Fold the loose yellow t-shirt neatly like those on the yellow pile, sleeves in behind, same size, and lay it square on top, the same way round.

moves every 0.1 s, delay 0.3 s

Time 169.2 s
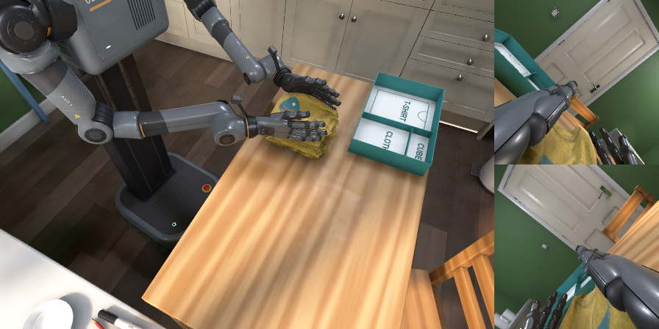C553 R534657417567501574574503433028t558603574i533642597m506653601r478644597e396650399 L539657425491501400400499509028t558397574i533357596m506347602r478356597e455636533

R494499489 L506499511
R495499489 L505499510e500497504
R495499489 L505499510e500497503
R494498489 L505498510e502494505
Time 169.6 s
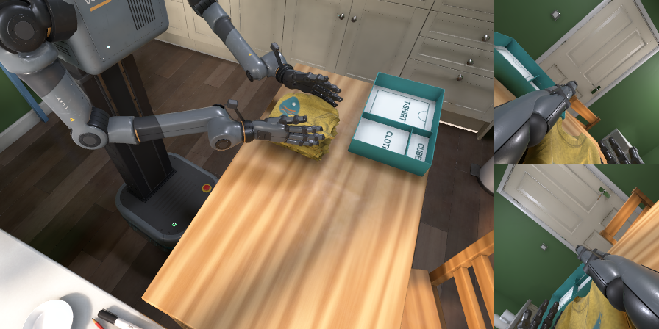C553 R532656412567501574574503433028t558603574i533642597m506653601r478644597e393651395 L541656429491501400400499509028t558397574i533357596m506347602r478356597e457633536

R494491492500500501500 L504490509501500501500
R495483495500500502500 L502482508501501502500
R496479496501501502500 L501478507501502503500
R496478496501501502500 L501478507502502502500
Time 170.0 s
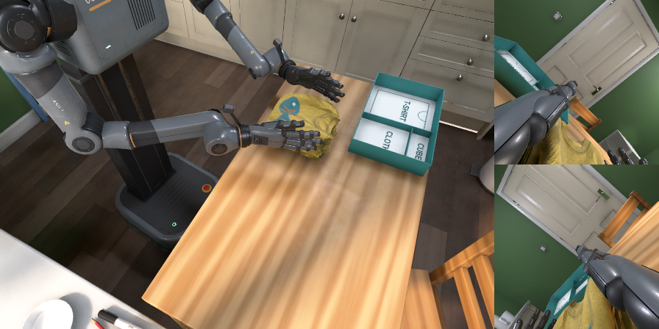C553 R529655407567501574574503433028t558603574i533642597m506653601r478644597e391651390 L543655434491501400400499509028t558397574i533357596m506347602r478356597e458631538

R496478496501500502500e497500493 L501478507502502502500
R496478496500500502500e498500491 L501478507502502502500
R496479496500501503500e498500494 L500478506501502502500
R496480496e499499496 L500479506501502502500
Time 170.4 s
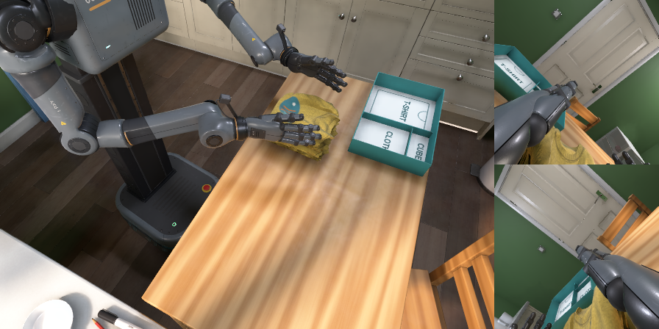C553 R528646406568503573573506432028t558603574i533642597m506653601r478644597e389651389 L544646437489503401401495511028t558397574i533357596m506347602r478356597e460624544

R497487498501500501500e500499498 L500487504
L500496501
L501499500500500500500
hold
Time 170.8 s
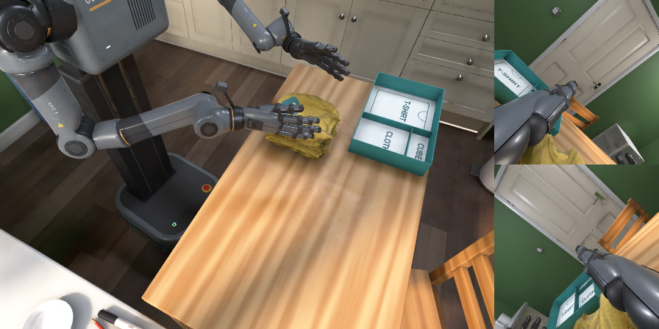C553 R526637404568505573572509432028t558603574i533642597m506653601r478644597e388651387 L544637440486505401401491514028t558397574i533357596m506347602r478356597e462615549

L500500500
hold
R501502501496500501500 L499502499502500498500
R502506502490499502500 L499506498507501494500
R502509503487499503500 L500509497511501491500
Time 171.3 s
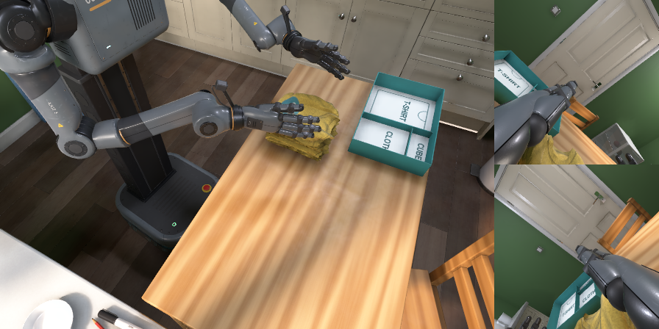C553 R526637404568505573573509432028t558603574i533642597m506653601r478644597e388651386 L544637440486505401401491514028t558397574i533357596m506347602r478356597e462614550

R503510503485499503500 L500510496512501490500
R503509504485499503500 L499510496511502490500
R502509504485499503500 L499510497511502490500
R503509504485499503500 L499510497512501490500
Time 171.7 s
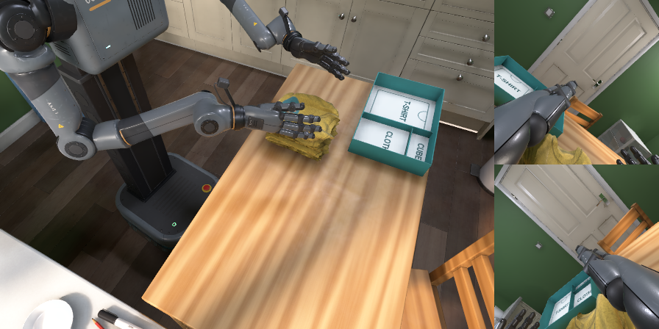C553 R527640405567515572573503432028t558603574i533642597m506653601r478644597e389650385 L544640440486516402401497514028t558397574i533357596m506347602r478356597e463614550

R503509504485499503500 L499509496512501490500
R502509504485499503500 L499509496511502490500
R502509504485499503500e507497489 L499510496511502490500
R503510505486498503500e509495483 L499511496512501490500
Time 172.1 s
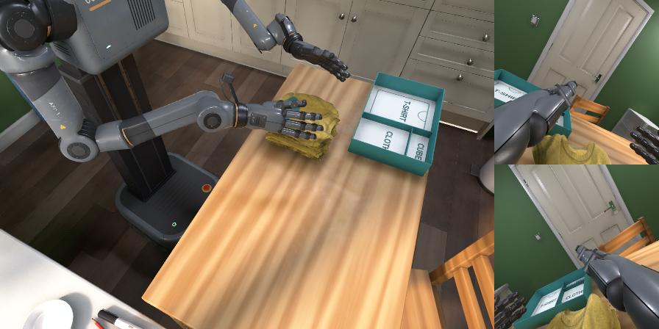C553 R528645406565535568574490434028t558603574i533642597m506653601r478644597e391650383 L543645438487535407402510517028t558397574i533357596m506347602r478356597e464614549

R503511505486498503500e509495484 L498510496512501490500
R503510503485499503500e508496491 L499509496511501490500
R503510501485500503500e507497496 L501510497511501490500
R503510501485500502500e507498498 L502511498511500490500
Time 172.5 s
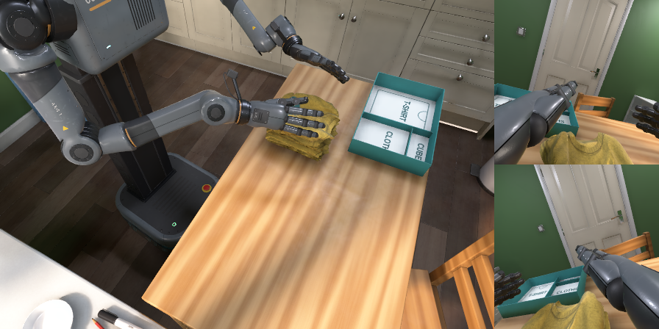C553 R529650408562552559576479439028t558603574i533642597m506653601r478644597e394649379 L543650437492552415405521522028t558397574i533357596m506347602r478356597e465615548

R503512500485500502500e508497494 L502512498511500490500
R503512500486500503500e510495488 L502511497510500490500
R503511500486500503500e511494488 L502511497511500490500
R503511500485500503500e510495494 L501512497511500490500
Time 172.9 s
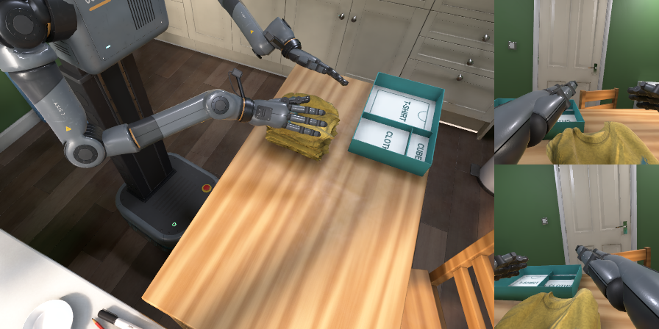C553 R530655408559566546578469445028t558603574i533642597m506653601r478644597e398647376 L544655436500567426409531528028t558397574i533357596m506347602r478356597e465618547

R503512500485500502500e509496498 L501512497511500489500
R503512501486500502500 L502512498511500489500
R503512501486500503500 L502512497511500490500
R503511501485500503500 L502512497510500490500
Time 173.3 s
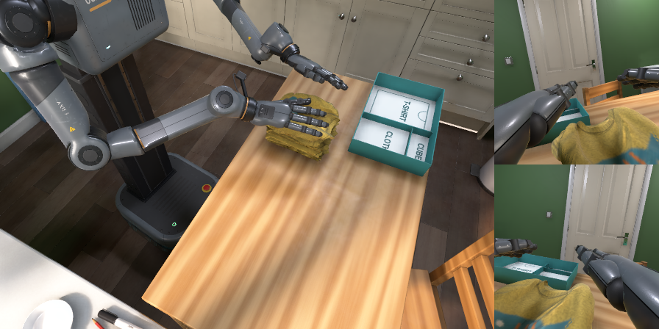C553 R532660407556577530579460453028t558603574i533642597m506653601r478644597e402645372 L545660435511577438415539534028t558397574i533357596m506347602r478356597e465622544

R503511501485500502500 L501512497510500490500
R503512500488500502500 L500512497509500492500
R502514501493500501500 L500513498505500495500
R502514501497500500500 L500515499502500497500
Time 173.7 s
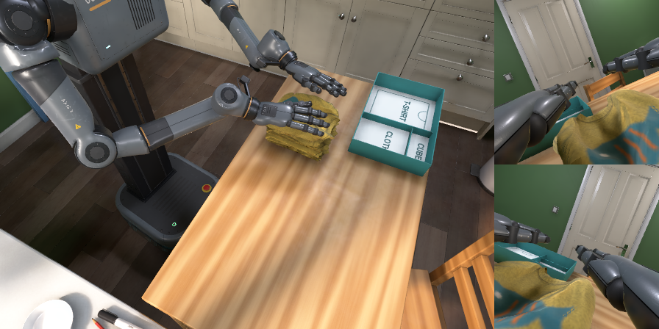C553 R533666407553584512581454463028t558603574i533642597m506653601r478644597e406644373 L546666435524584451421546541028t558397574i533357596m506347602r478356597e464627540

R501514501498500499500 L500515499501500498500e491511492
R500511501 L499511499e494507494
R500506501499500500500 L499505499500500499500e497503497
L500501500e499501499
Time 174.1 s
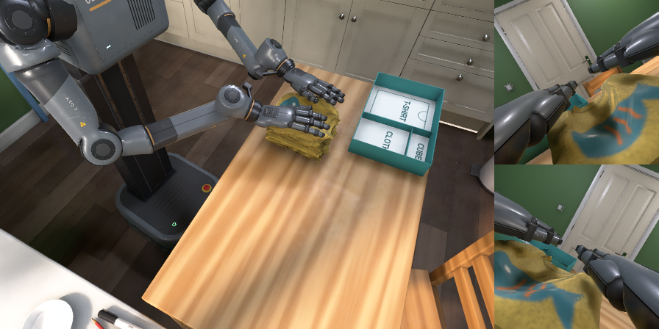C553 R534671407552585501581451469028t558603574i533642597m506653601r478644597e408644375 L547672434531585458426549545028t558397574i533357596m506347602r478356597e461632536

hold
hold
R500502499 L500502500
R500505500 L500505500
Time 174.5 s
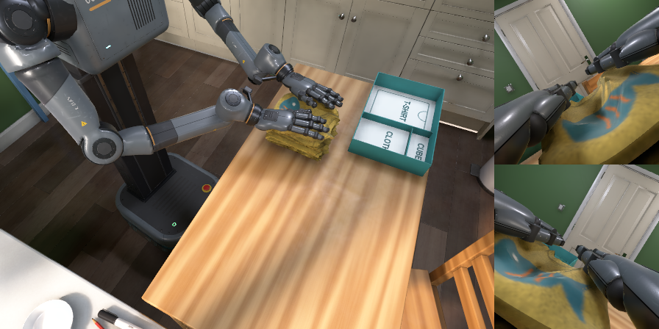C553 R534675407552585499581450470028t558603574i533642597m506653601r478644597e408644376 L547675433533585459427550546028t558397574i533357596m506347602r478356597e459634534

R500507500 L500507500
R500506501 L499507500
R500506500 L499506500
R500506500 L500506500
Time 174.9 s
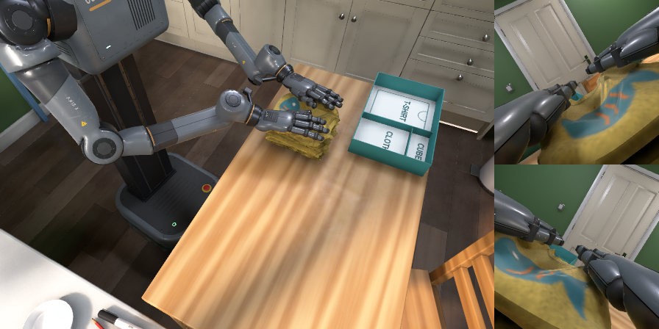C553 R534676407552585499581450470028t558603574i533642597m506653601r478644597e408644376 L547676434533585459427550546028t558397574i533357596m506347602r478356597e459634534

R500506500 L500506500
R500507500 L500506500
R500507500 L500507500
R500505500 L500506500
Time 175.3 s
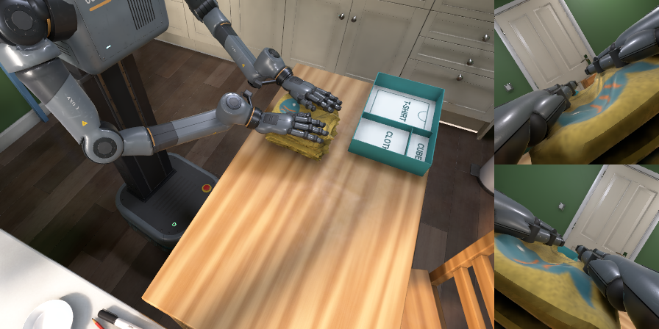C553 R534678407552585499581450470028t558603574i533642597m506653601r478644597e408644377 L547679433533585459427550546028t558397574i533357596m506347602r478356597e457636532

R500503500 L500504500
hold
hold
hold
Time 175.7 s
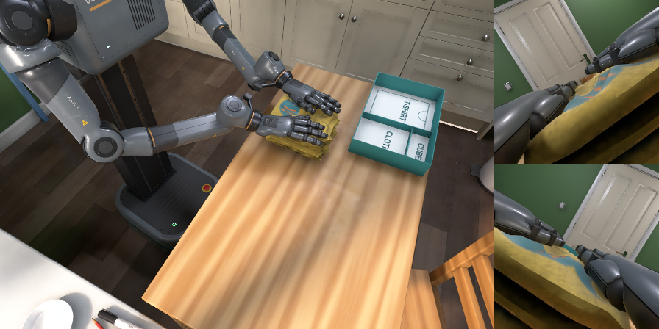C553 R534681407552585499581450470028t558603574i533642597m506653601r478644597e408645377 L547681433533585459427550546028t558397574i533357596m506347602r478356597e456638530

Lt499500500
R500501500
R500502500e501499497 L500502500
R500503500 L500503500
R500503499 L500503500
R500503500 L500504500
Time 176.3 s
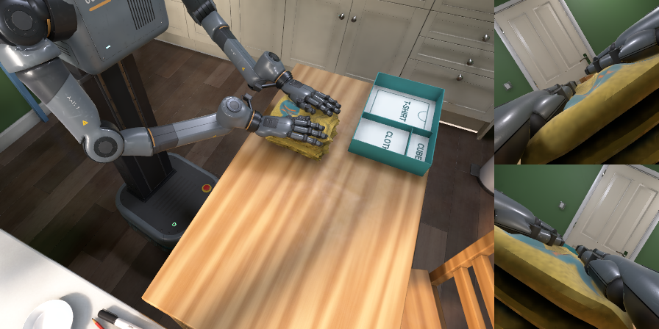C553 R534682407552585500581450470028t558603574i533642597m506653601r478644597e408645377 L547682433532585459427550546028t557397574i533357596m506347602r478356597e456638530

R500503500 L500505500t501500500
R501503500
Rm500499501
L500504500
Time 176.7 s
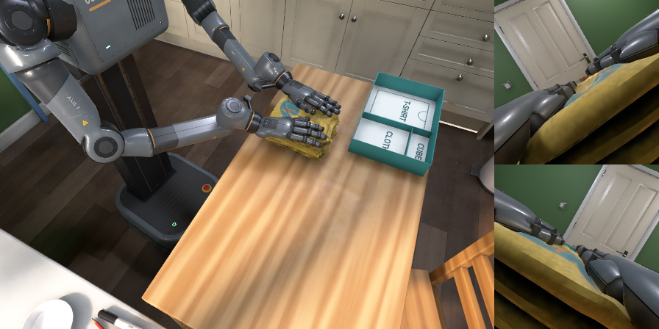C553 R534682407553585500581450470028t558603574i533642597m506653601r478644597e408644377 L547682434532585459426550546028t557397574i533357596m506347602r478356597e456638530

hold
Rt499500499
hold
hold
Lt499500501
